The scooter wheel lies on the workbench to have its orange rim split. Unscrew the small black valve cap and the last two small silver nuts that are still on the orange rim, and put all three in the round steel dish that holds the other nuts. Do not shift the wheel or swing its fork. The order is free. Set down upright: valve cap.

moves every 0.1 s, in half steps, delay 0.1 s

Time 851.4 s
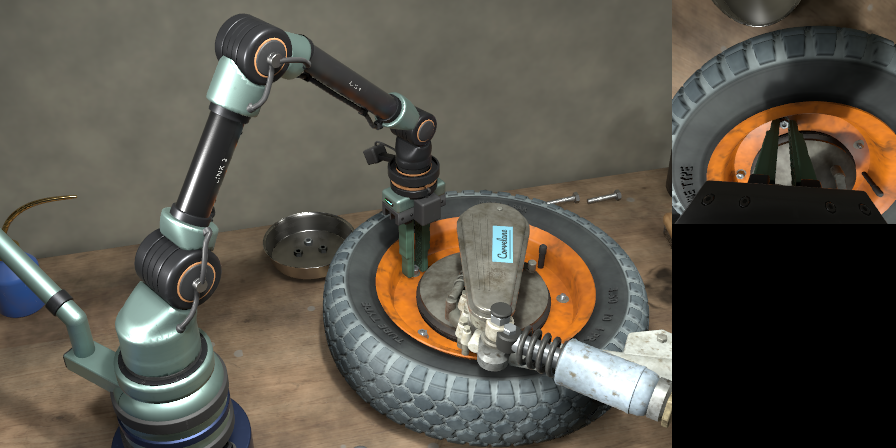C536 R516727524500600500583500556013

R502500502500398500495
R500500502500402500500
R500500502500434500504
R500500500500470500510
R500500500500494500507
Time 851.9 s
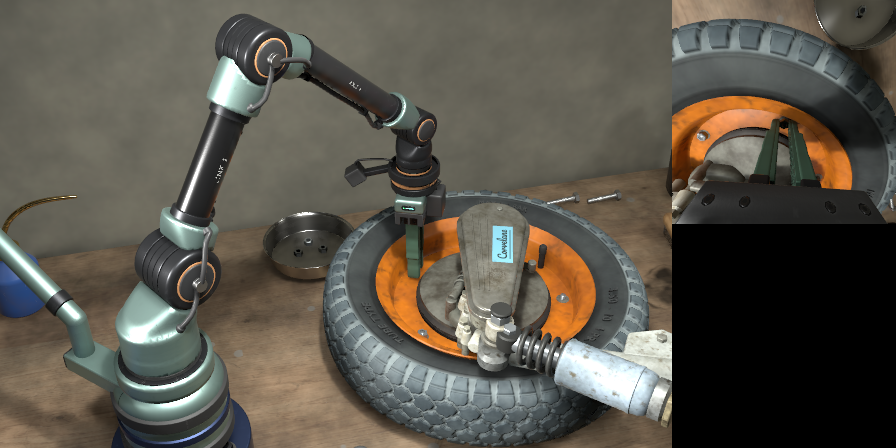C536 R516727524500600500520500598022

R500500500500512500500
R500500500500548502500
R498500498500584502500
R498500498500600500500
R498500498500598500500
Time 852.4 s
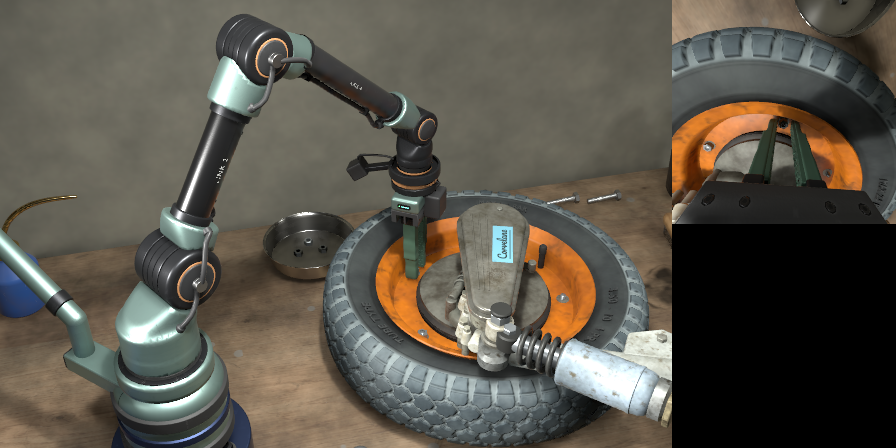C536 R516727524500600500549500587019

R500500500500566500500
R500500500500530500489
R500500500500506500500
R500500500500488500500
R502500500500452500500
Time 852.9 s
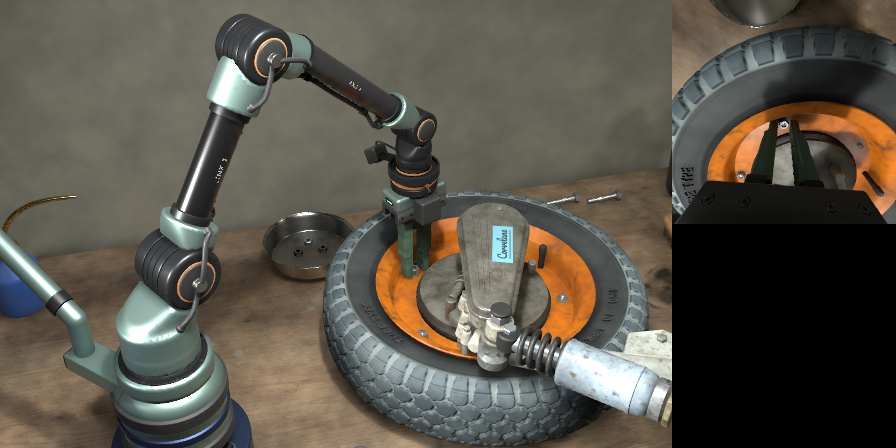C536 R516727524500600500585500553013

R502498500500416500500
R502498502500400500495
R502500502500402500500
R500500502500434500504
R500500500500470500510
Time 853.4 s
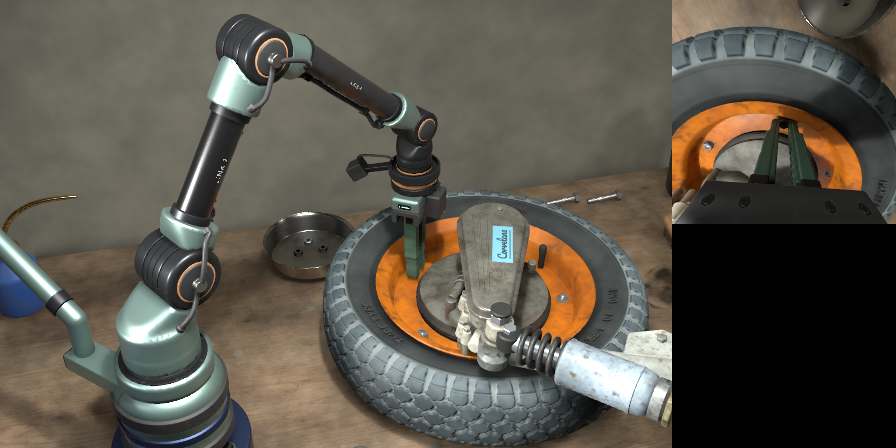C536 R516727524500600500525500597012

R500500500500494500507
R500500500500512500500
R500500500500548500500
R498500498500584500500
R498500498500606500500
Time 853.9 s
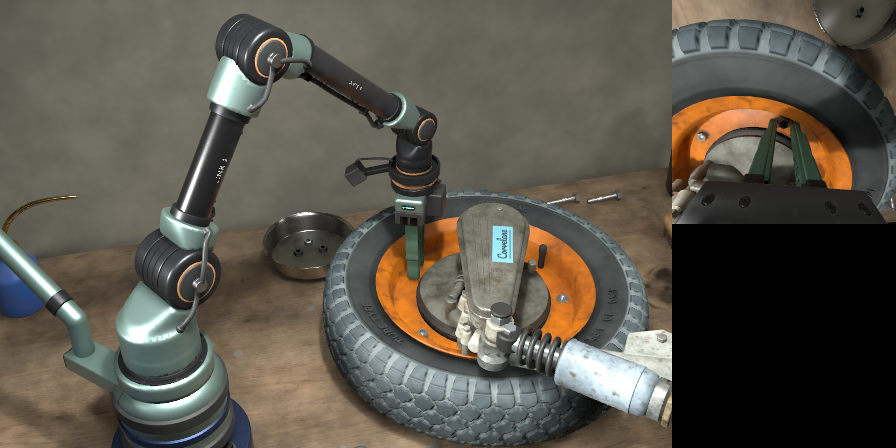C536 R516727524500600500541500591019

R498500498500604500500
R500500500500568500500
R500500500
R500500500500504500500
hold
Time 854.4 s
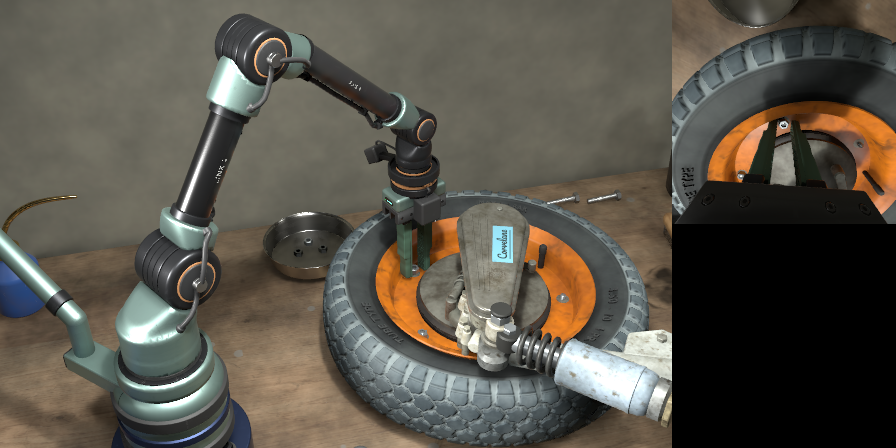C536 R516727524500600500585500552019

R500500500500498500489
R500500500500496500500
R500500500500486500500
R500500500500452500500
R502500500500416500495
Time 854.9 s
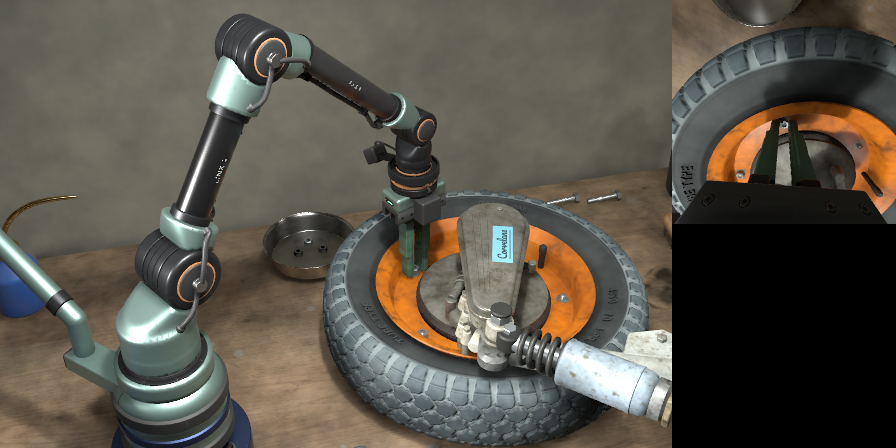C536 R516727524500600500583500556013

R502500502500400500500
R500500502500404500504
R500500500500434500500
R500500500500470500510
R500500500500494500507
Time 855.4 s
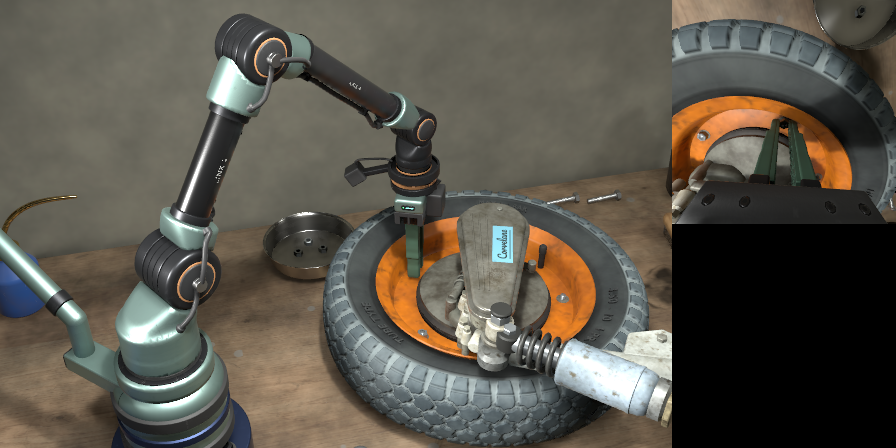C536 R516727524500600500520500598012

R500500500500512502500
R500500500500548502500
R500500498500584500500
R498500498500602500500
R498500498500596500500
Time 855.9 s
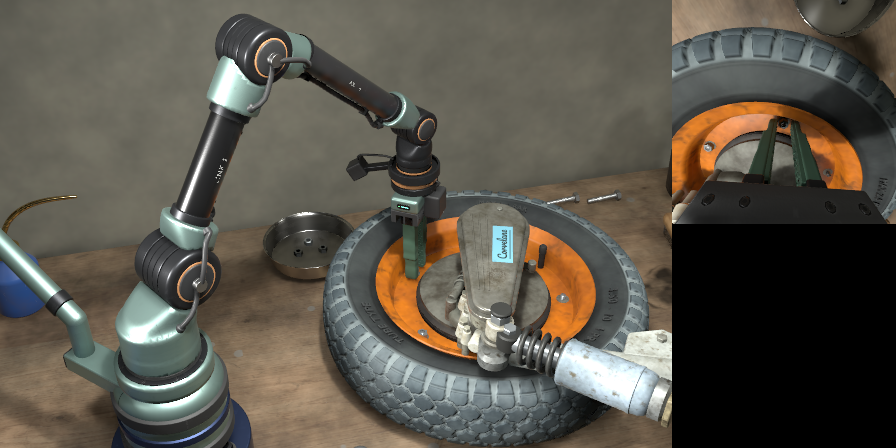C536 R516727524500600500558500582019

R498500500500566500500
R500500500500530500489
R500500500500506500500
R500500500500488500500
R502500500500452500500
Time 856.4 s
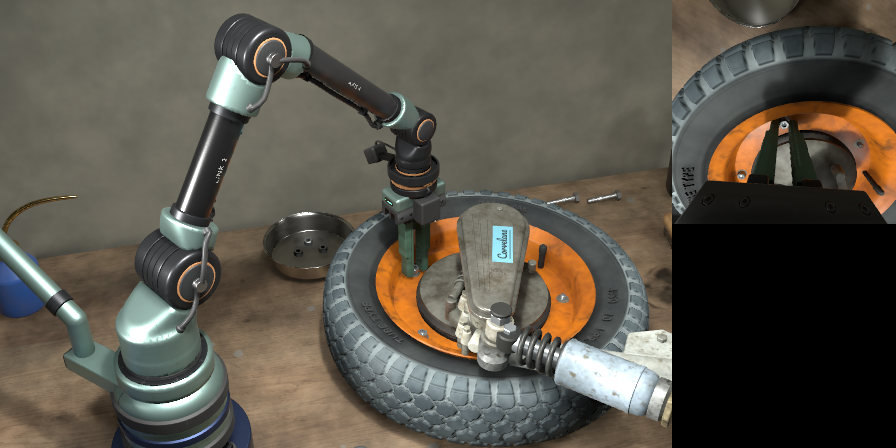C536 R516727524500600500585500553013

R502498500500416500500
R502498502500398500495
R500500502500402500500
R500500500500434500504
R500500500500470500510
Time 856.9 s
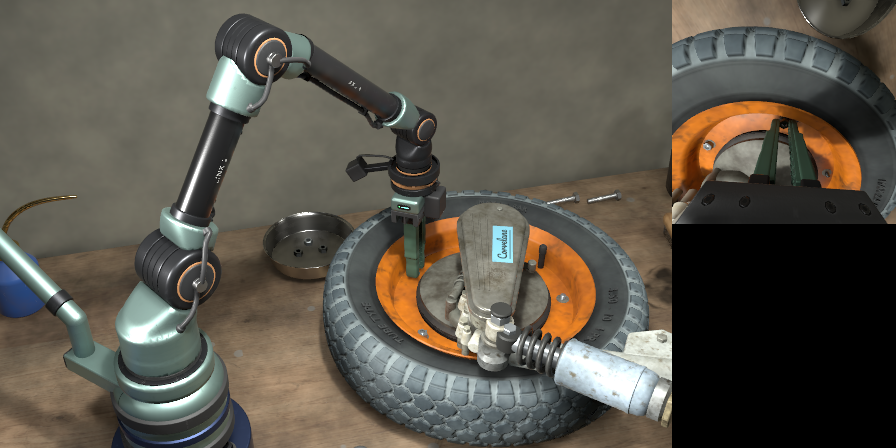C536 R516727524500600500526500597012

R500500500500494502507
R500500500500512502500
R500500500500548500500
R498500498500584500500
R498500498500600500500
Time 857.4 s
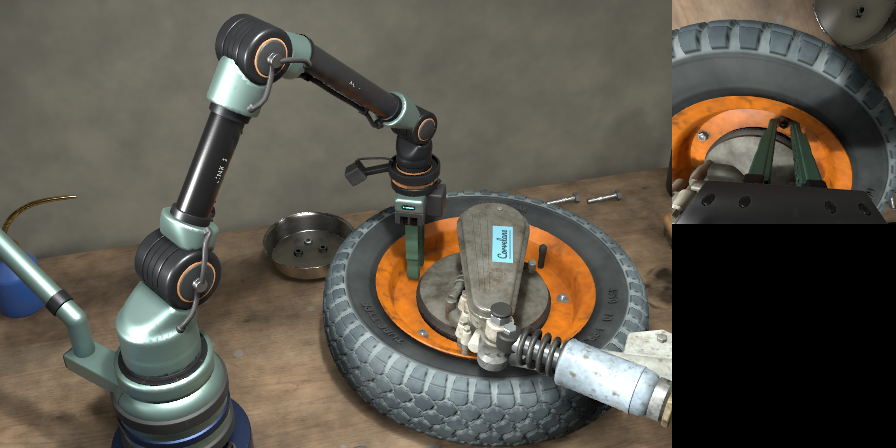C536 R516727524500600500541500591019

R498500498500598500500
R500500500500568500500
R500500500500530500489
R500500500500504500500
R500500500500488500500
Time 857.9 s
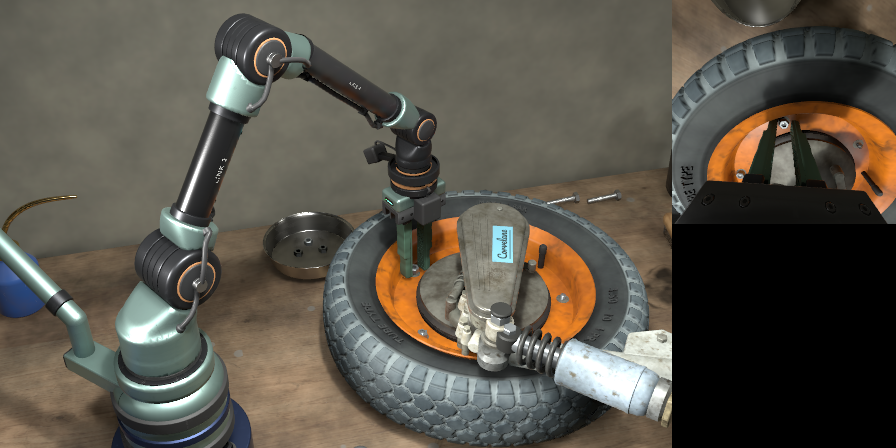C536 R516727524500600500585500553014

R500500500500452500500
R502498502500418500500
R502498502500400500500
R500500502500402500495
R500500502500434500500
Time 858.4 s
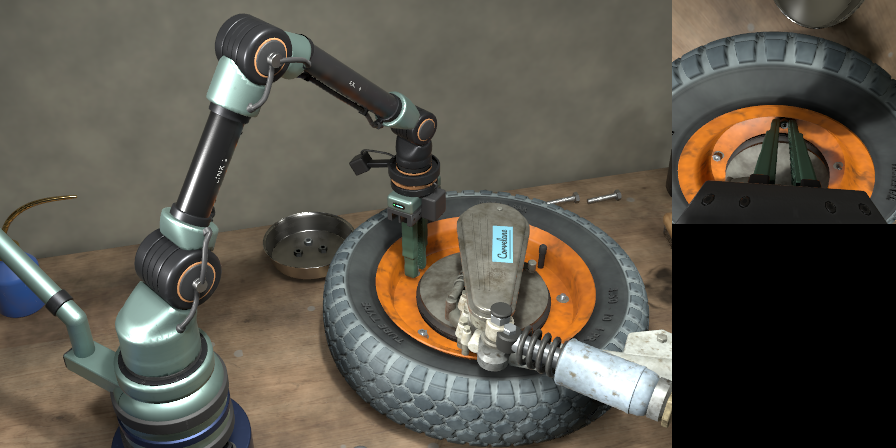C536 R516727524500600500540500592012

R500500500500470500510
R500500500500494500507
R500500500500512502500
R500500500500548502500
R498500498500584500500
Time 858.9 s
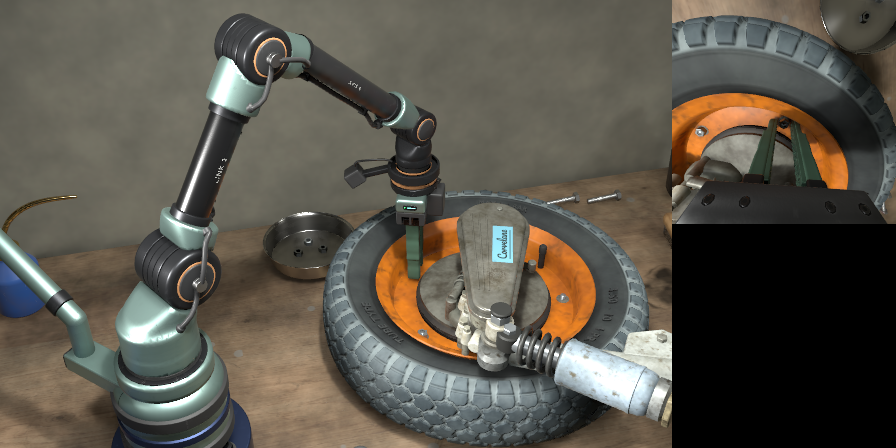C536 R516727524500600500526500596019

R498500498500602500500
R498500498500598500500
R500500500500566500500
R500500500500530500489
R500500500500506500500
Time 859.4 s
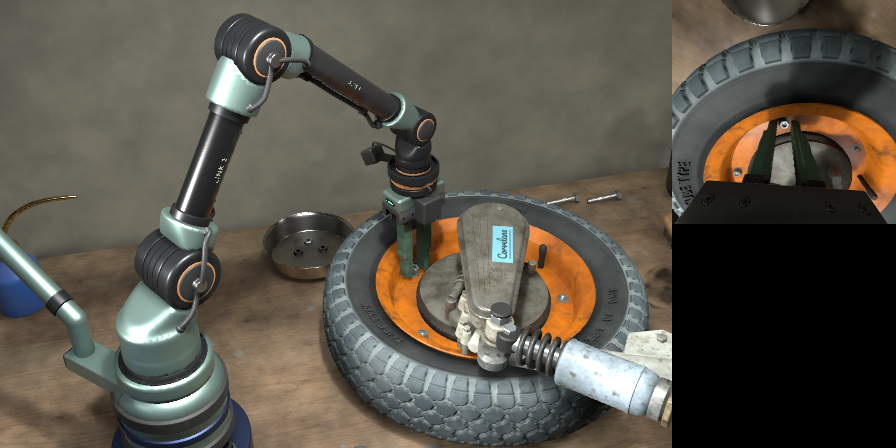C536 R516727524500600500584500554019

R500500500500488500500
R500500500500452500500
R502500500500416500500
R502500502500398500495
R502500502500402500500
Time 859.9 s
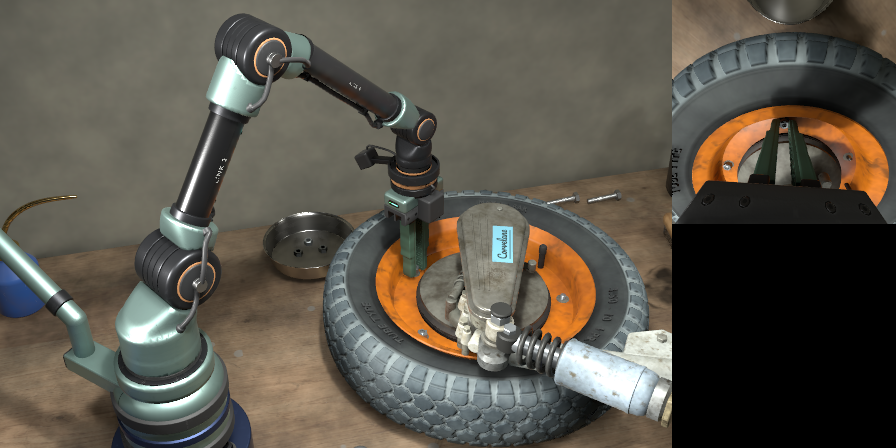C536 R516727524500600500564500577013

R500500500500434500504
R500500500500470500510
R500500500500494500507
R500500500500512500500
R500500500500548500500
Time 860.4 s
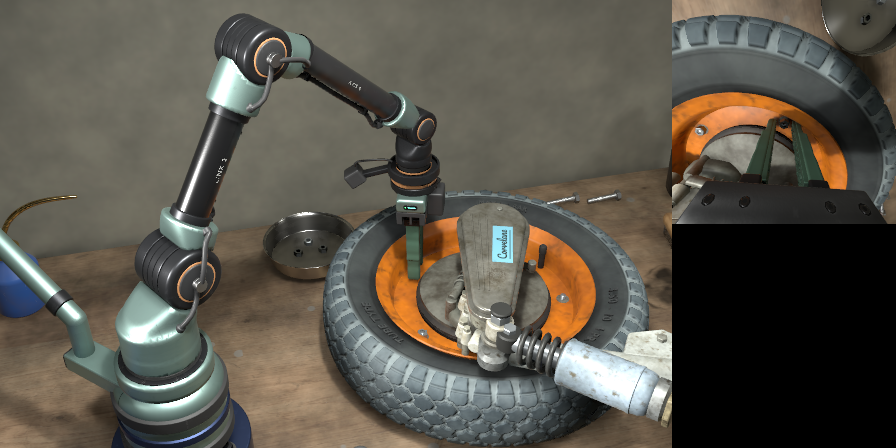C536 R516727524500600500520500598021

R498500498500584502500
R498500498500602502500
R500500498500598500500
R500500500500566500500
R500500500500530500489
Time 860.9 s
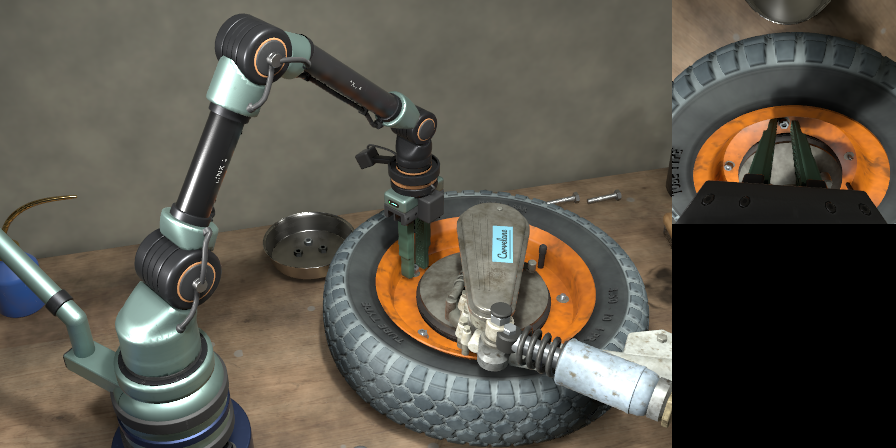C536 R516727524500600500581500559019

R500500500500506500500
R500500500500488500500
R500500500500452500500
R502500502500416500495
R502500502500396500500
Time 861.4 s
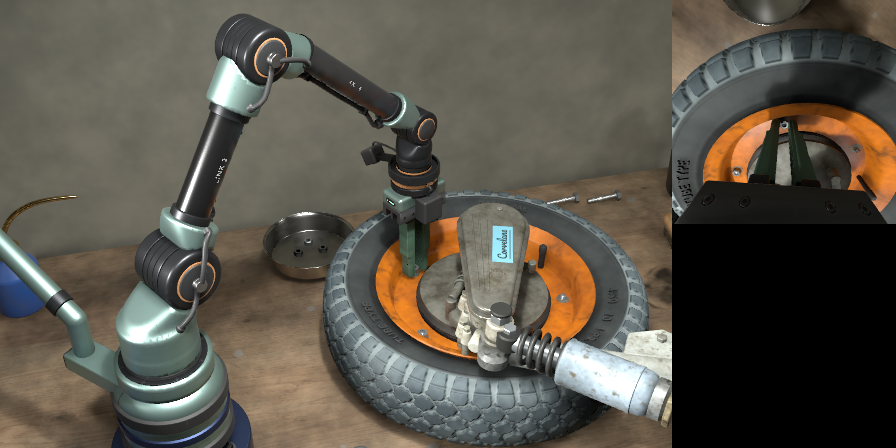C536 R516727524500600500576500565012

R500500502500396500504
R500500500500432500500
R500500500500474500500
hold
hold
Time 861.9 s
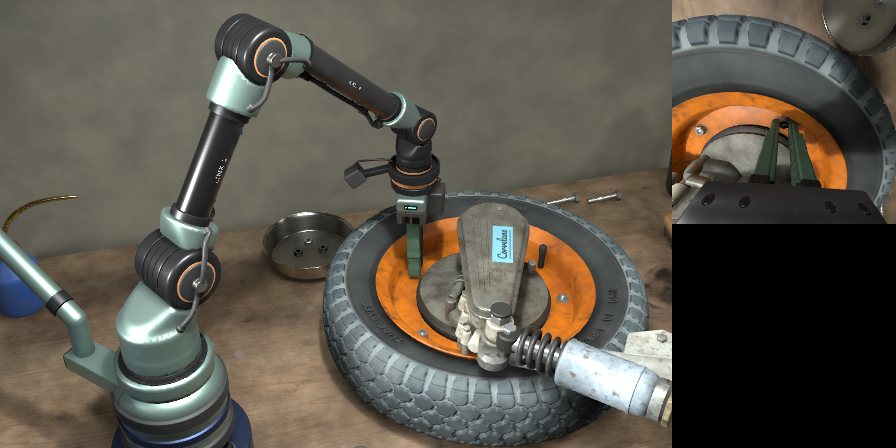C536 R516727524500600500518500598012

hold
hold
hold
R500500500500504500510
R500500500500514500507
R500500500500548500500
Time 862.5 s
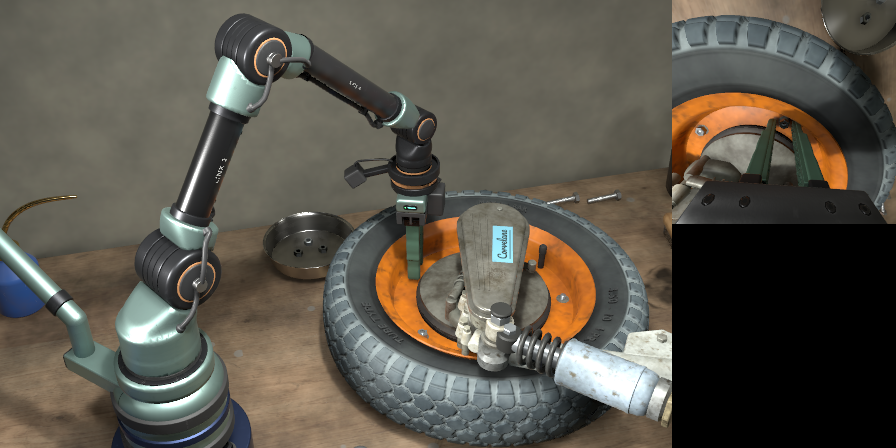C536 R516727524500600500523500597022

R500500498500582500500
R498500498500600500500
R498500498500598500500
R500500500500566500500
R500500500500530500489
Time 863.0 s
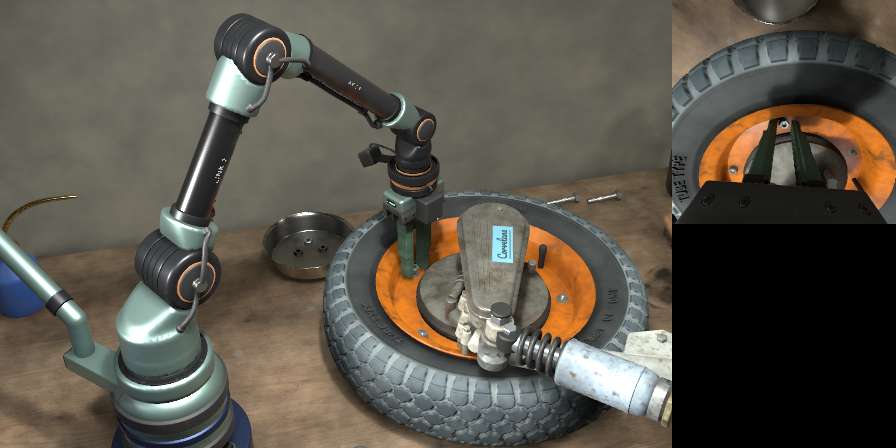C536 R516727524500600500583500556019

R500500500500506500500
R500500500500488500500
R500498502500452500500
R502498502500416500495
R502498502500400500500
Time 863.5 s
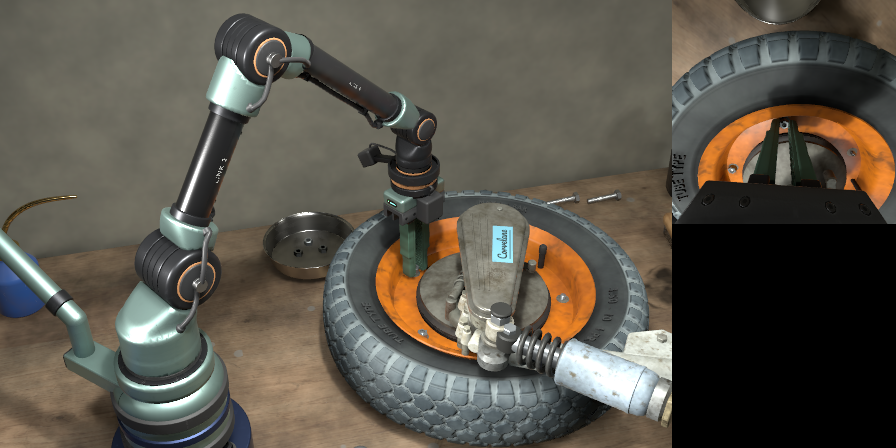C536 R516727524500600500564500577012

R500498502500402500504
R500498502500434500500
R500500500500470500510
R500500500500494500507
R500500500500512502500
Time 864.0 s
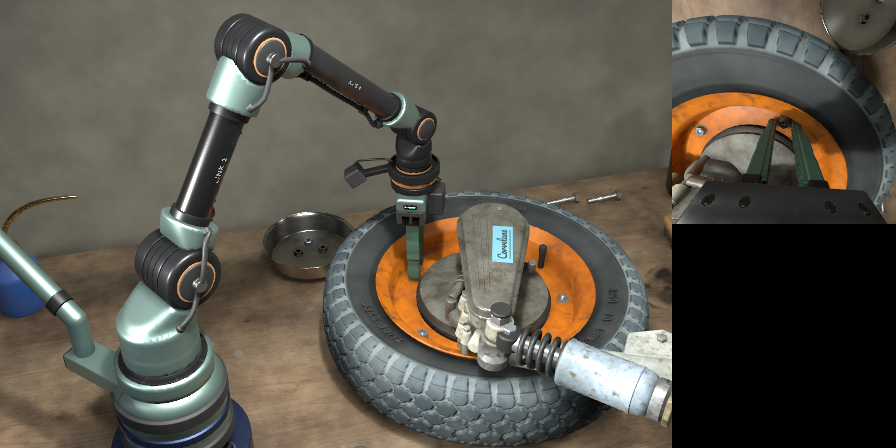C536 R516727524500600500519500598022

R498500500500548502500
R498500498500584500500
R498500498500600500500
R500500498500598500500
R500500500500566500500
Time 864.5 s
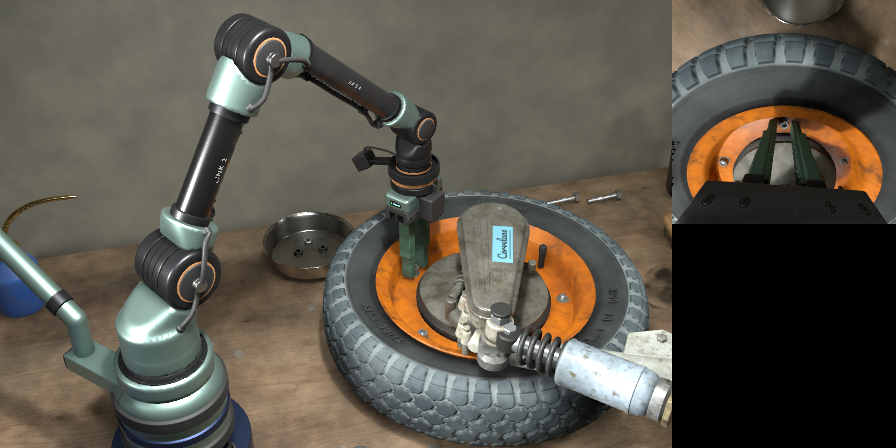C536 R516727524500600500571500570019

R500500500500530500489
R500500500500506500500
R500500500500488500500
R500500500500452500500
R502500502500416500500
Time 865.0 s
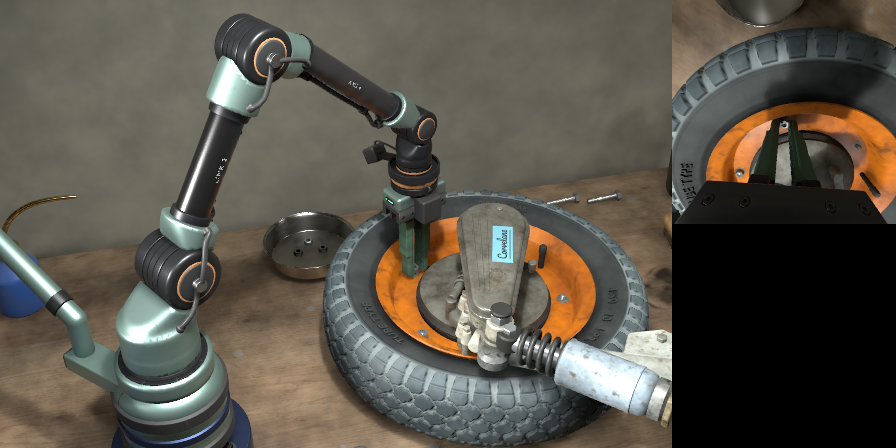C536 R516727524500600500581500559013

R502500502500398500500
R502500502500402500495
R500500500500434500500
R500500500500470500510
R500500500500496500507
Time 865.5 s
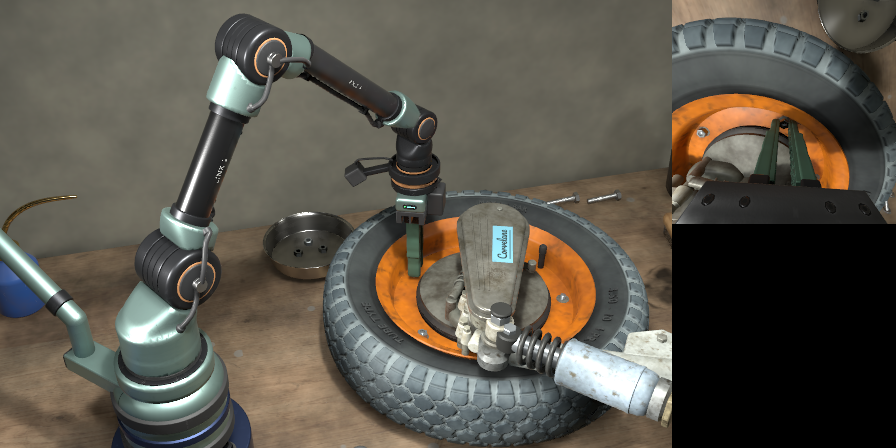C536 R516727524500600500520500598012

R500500500500512500500
R500500500500548500500
R498500498500584500500
R498500498500600500500
R498500498500598500500
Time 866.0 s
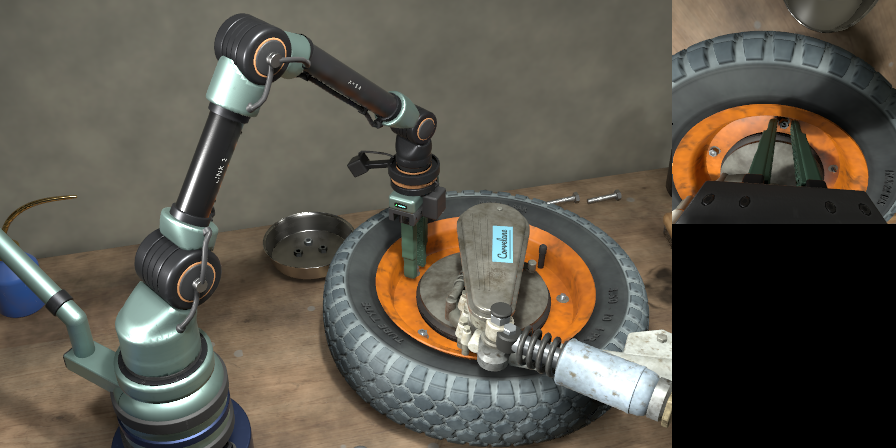C536 R516727524500600500557500582019

R500500500500566500500
R500500500500530500489
R500500500500506500500
R500500500500490500500
R502500500500452500500
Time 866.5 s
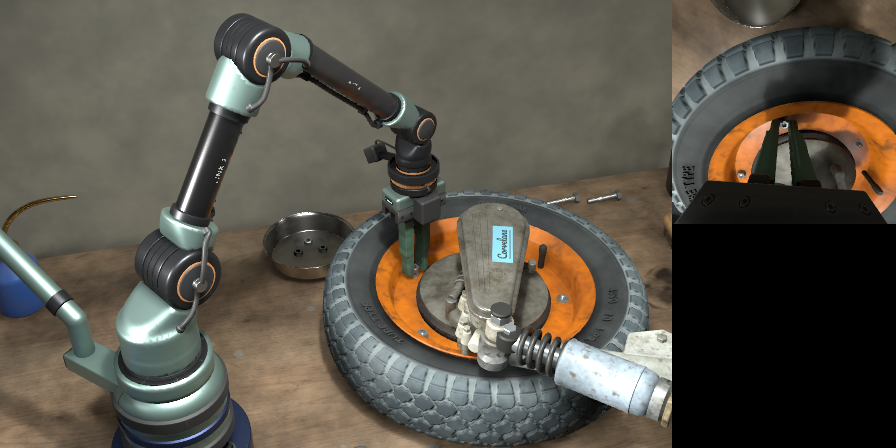C536 R516727524500600500583500556013

R502500500500416500500
R502500502500398500495
R502500502500402500500
R500500500500434500504
R500500500500470500510
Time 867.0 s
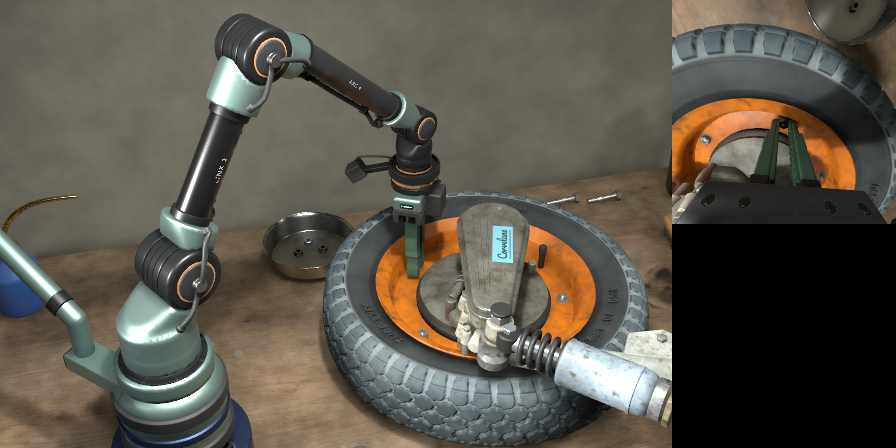C536 R516727524500600500523500597012

R500500500500494500507
R500500500500512500500
R500500500500548500500
R498500498500584502500
R498500498500602502500
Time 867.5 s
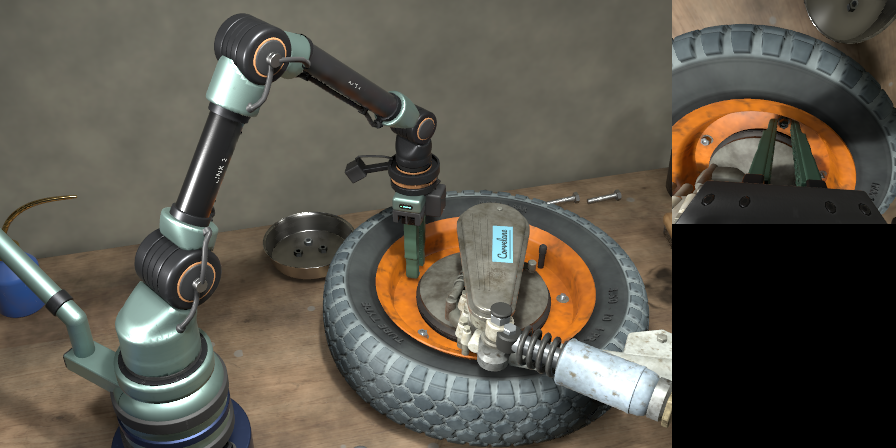C536 R516727524500600500541500591019

R500500498500596500500
R500500500500566500500
R500500500500530500489
R500500500500506500500
R500500500500488500500
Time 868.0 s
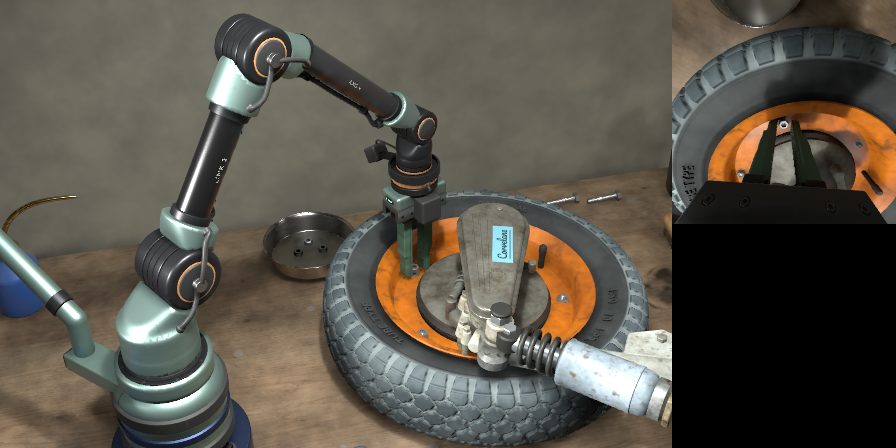C536 R516727524500600500585500553013

R500500502500452500500
R502500502500416500500
R502500502500398500495
R500500502500402500500
R500500502500434500504
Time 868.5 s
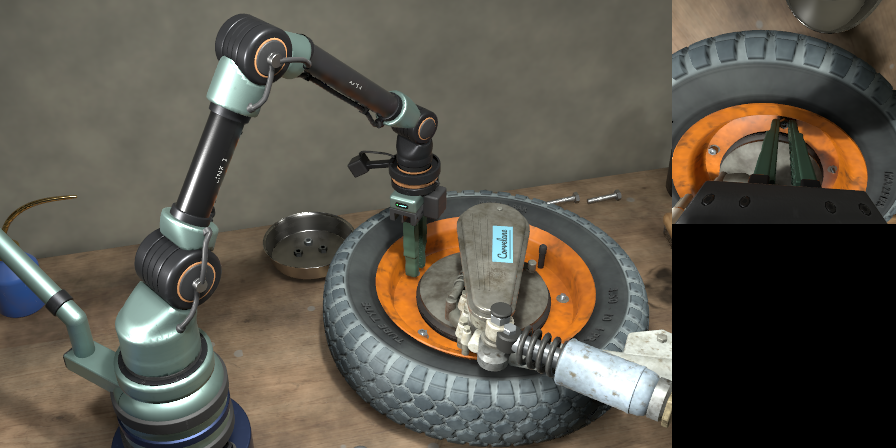C536 R516727524500600500532500595012

R500500500500470500510
R500500500500494500507
R500500500500512500500
R500500500500548500500
R498500498500584500500
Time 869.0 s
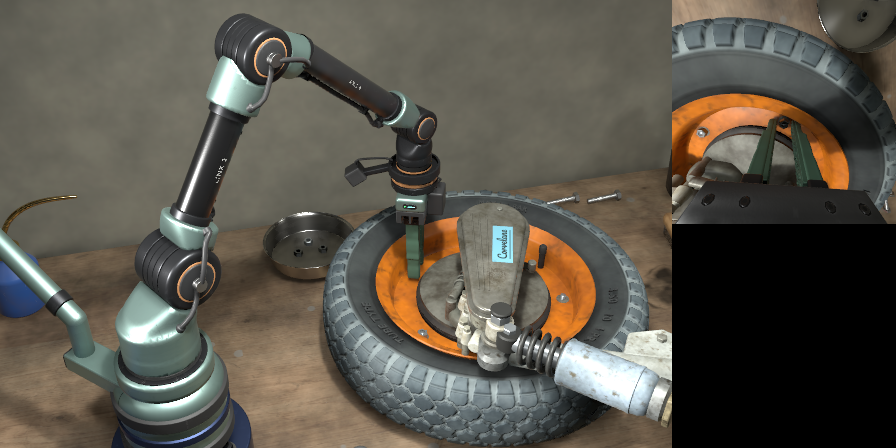C536 R516727524500600500533500594019

R498500498500606500500
R498500498500604500500
R500500500500566500500
R500500500500526500500
hold
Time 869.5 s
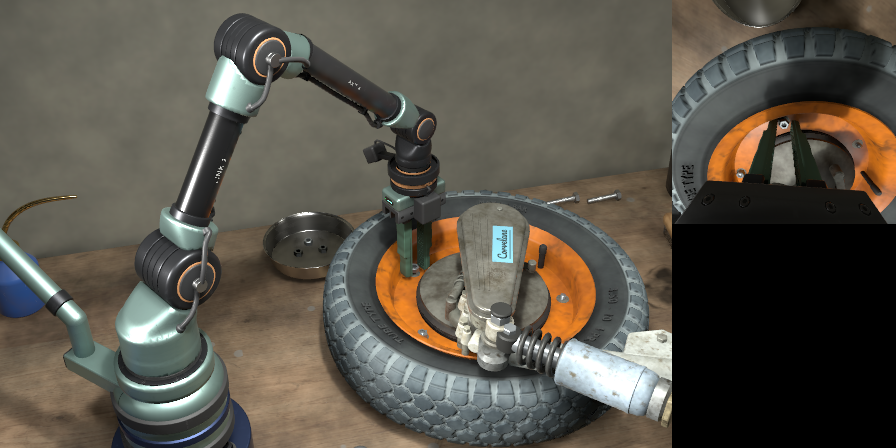C536 R516727524500600500585500553019

hold
R500500500500496500489
R500498500500486500500
R500498500500452500500
R502498500500416500500
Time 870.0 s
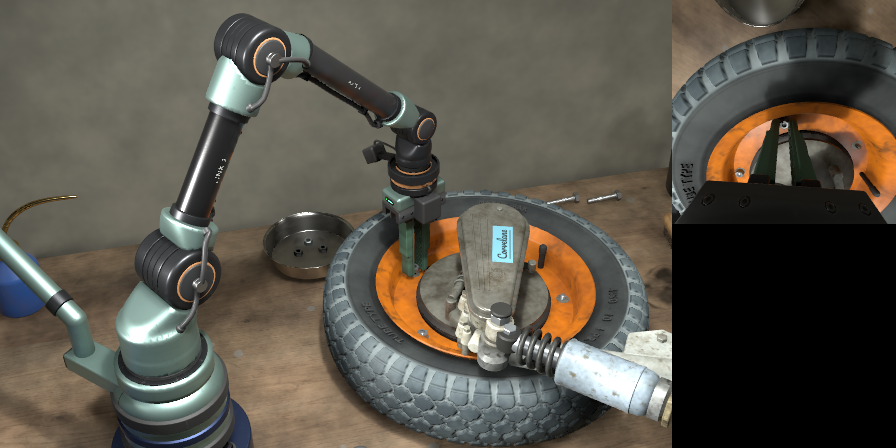C536 R516727524500600500576500565013

R502498502500398500500
R500500502500402500495
R500500500500434500500
R500500500500470500510
R500500500500496500507
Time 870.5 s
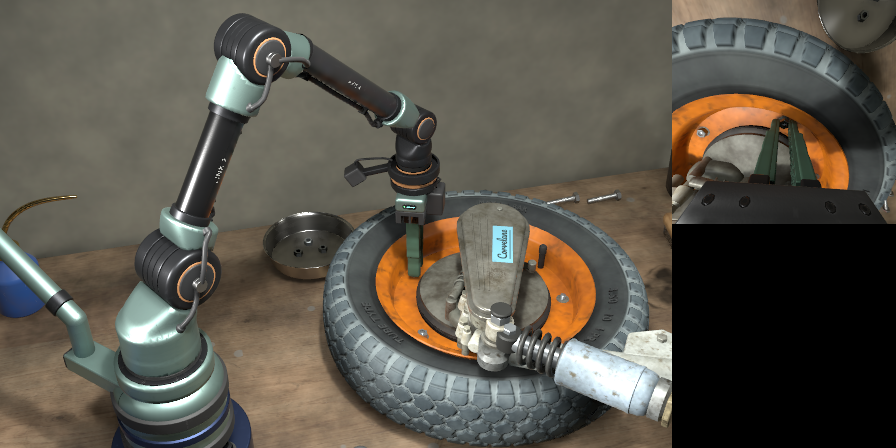C536 R516727524500600500520500598012

R500500500500512502500
R500500500500548502500
R498500498500584500500
R498500498500602500500
R500500498500598500500
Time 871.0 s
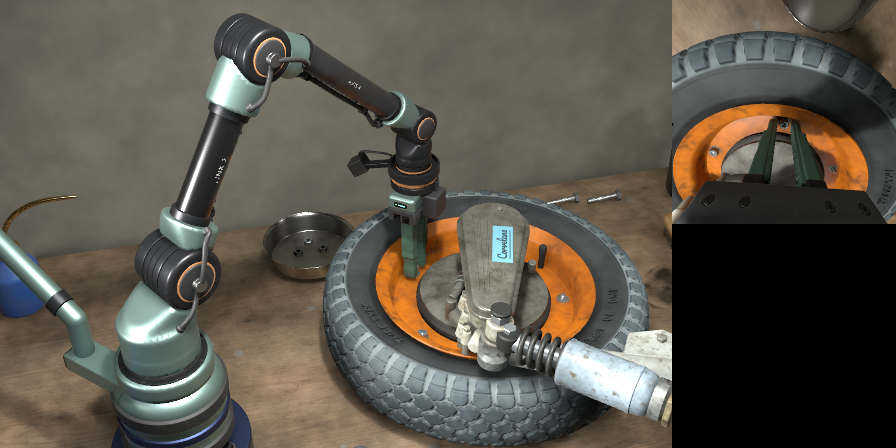C536 R516727524500600500565500576019

R500500500500566500500
R500500500500530500489
R500500500500504500500
R500500500500488500500
R500500500500452500500
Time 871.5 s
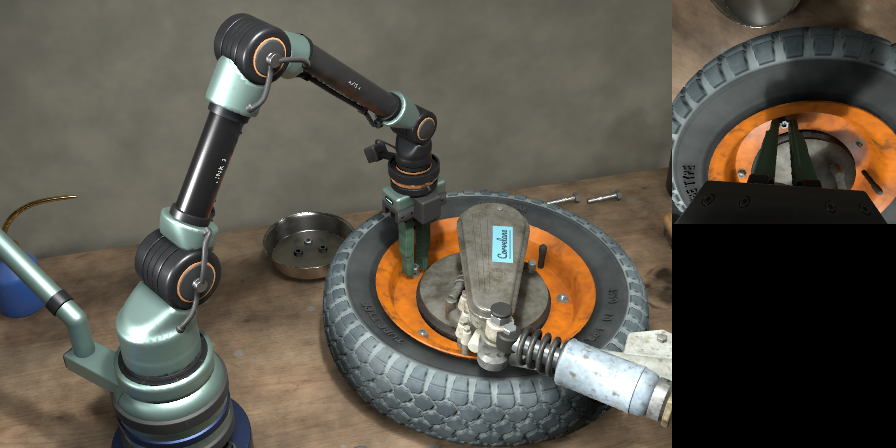C536 R516727524500600500583500556013

R502500502500416500500
R502500502500398500495
R500500502500402500500
R500500502500434500504
R500500500500470500510
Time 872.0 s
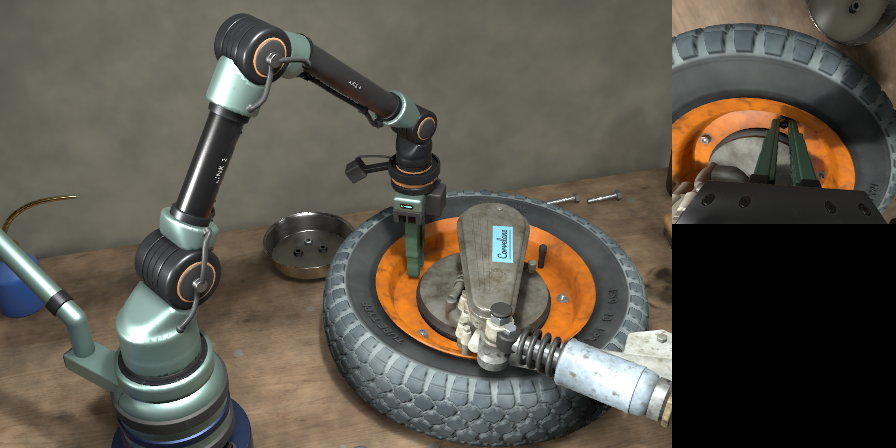C536 R516727524500600500522500597012

R500500500500494500507
R500500500500512500500
R500500500500548502500
R498500498500584502500
R498500498500602500500
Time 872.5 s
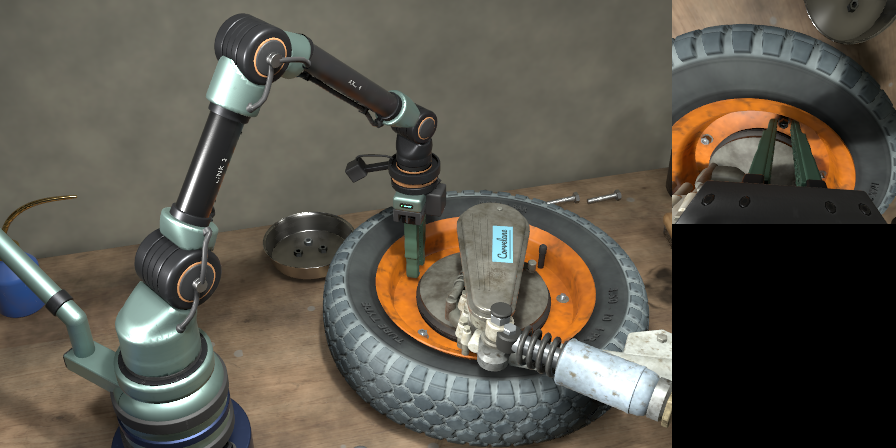C536 R516727524500600500549500587019

R498500498500598500500
R500500500500566500500
R500500500500532500489
R500500500500506500500
R500500500500488500500
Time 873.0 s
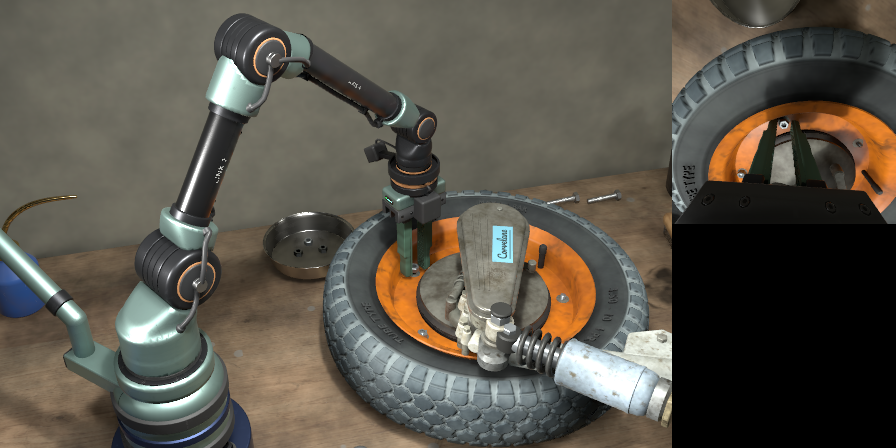C536 R516727524500600500585500553014

R500500500500452500500
R502500500500416500500
R502500502500398500495
R500500502500402500500
R500500500500434500504
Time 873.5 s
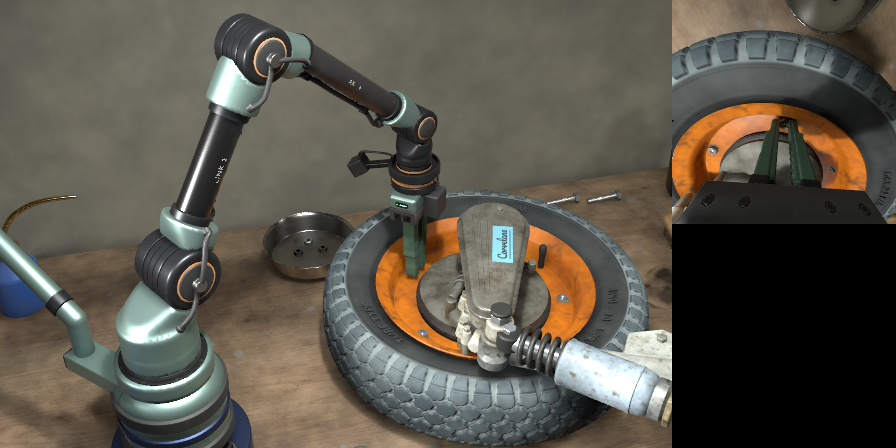C536 R516727524500600500539500592012

R500500500500470500510
R500500500500496500507
R500500500500512500500
R500500500500548500500
R498500498500584502500
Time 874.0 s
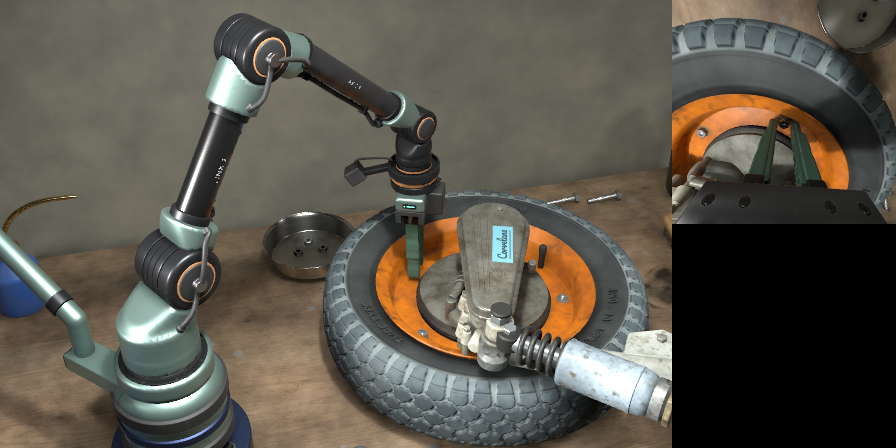C536 R516727524500600500533500594019

R498500498500602502500
R500500498500598500500
R500500500500566500500
R500500500500530500489
R500500500500504500500
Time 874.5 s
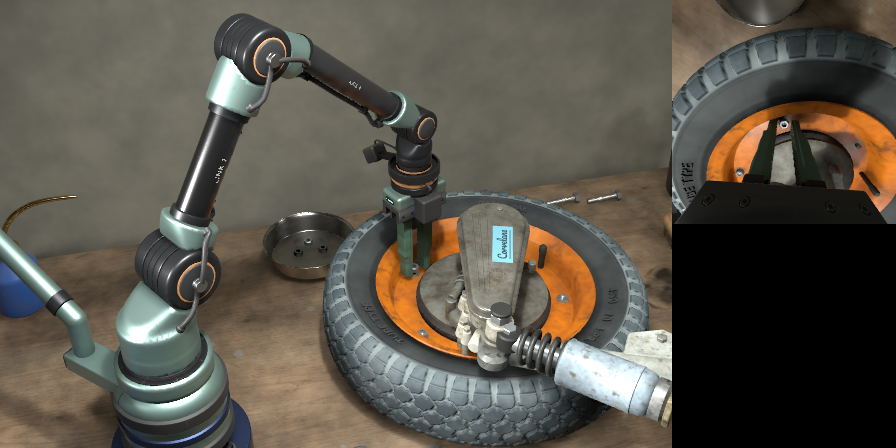C536 R516727524500600500584500554019

R500500500500488500500
R500500500500452500500
R502500502500416500500
R502500502500398500495
R500500502500402500500
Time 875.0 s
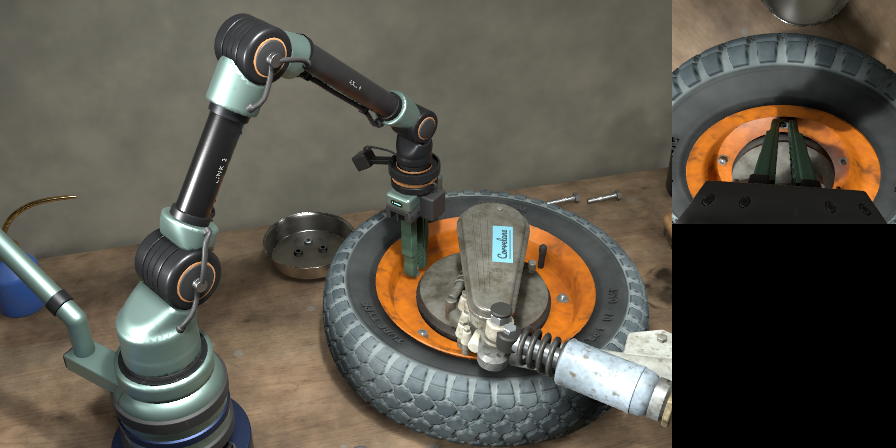C536 R516727524500600500547500588012

R500500502500434500504
R500500500500470500510
R500500500500496500507
R500500500500512500500
R500500500500548500500
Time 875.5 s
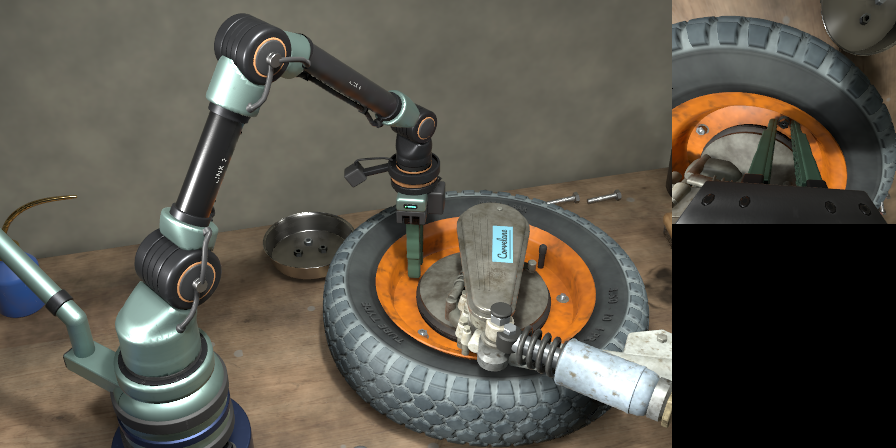C536 R516727524500600500522500597019

R498500498500584500500
R498500498500602500500
R500500498500598500500
R500500500500566500500
R500500500500530500489
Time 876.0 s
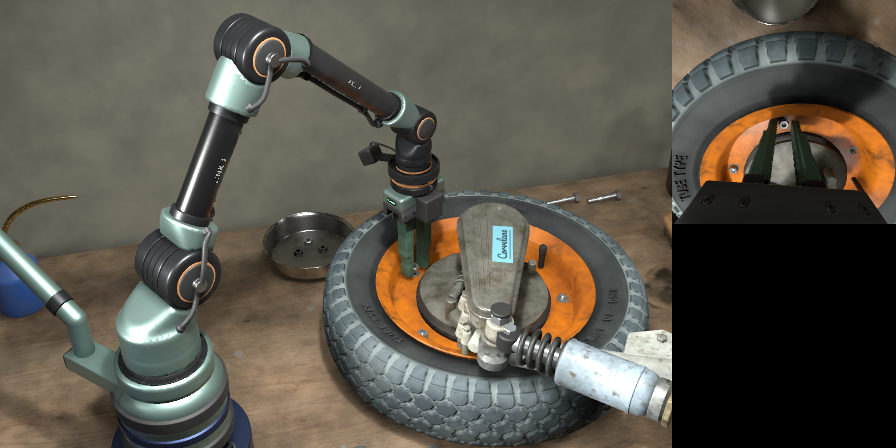C536 R516727524500600500583500556019

R500500500500504500500
R500498500500488500500
R500498500500452500500
R502498502500416500500
R502498502500396500500
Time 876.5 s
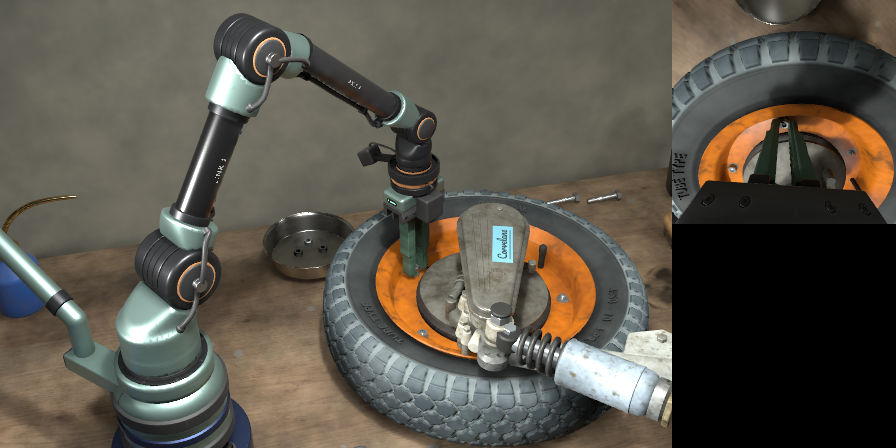C536 R516727524500600500570500571012

R500498502500396500495
R500498502500432500500
R500500500500474500504
hold
hold
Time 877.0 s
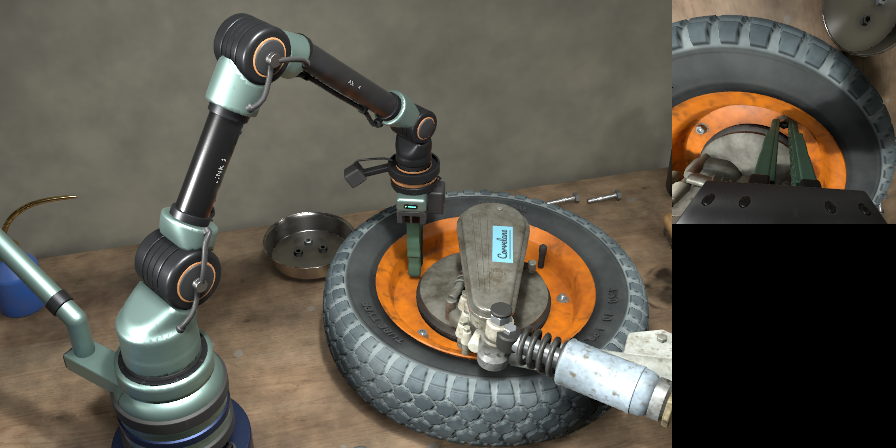C536 R516726524500600500518500598012

hold
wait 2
R500500500500504502510
R500500500500514502507
R498500500500548500500
R498500498500582500500
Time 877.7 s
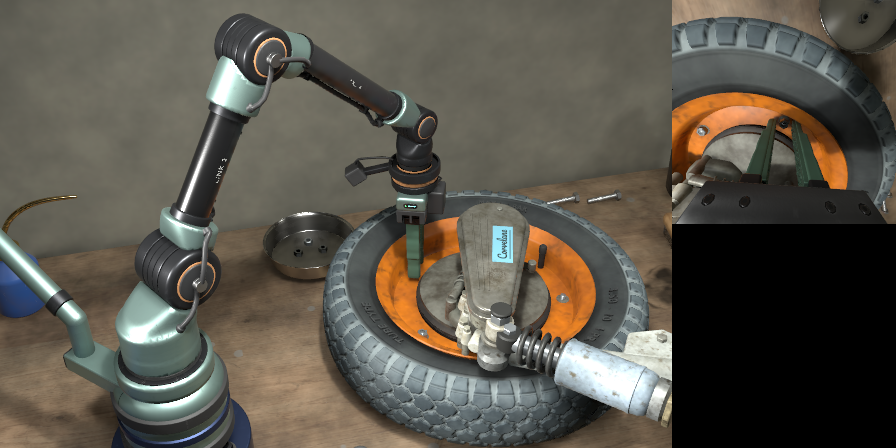C536 R516726524500600500527500596019

R498500498500600500500
R500500498500598500500
R500500500500566500500
R500500500500530500489
R500500500500506500500
